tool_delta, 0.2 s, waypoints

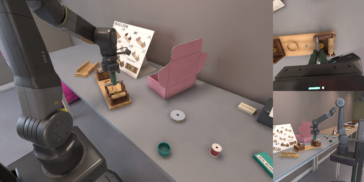R -129 408 633, 0 100 0, 42 0 -91, 11. Base. Camera 514, -2 59 80, 100 3 0

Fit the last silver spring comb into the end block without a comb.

R500500504500500500496 B500500500
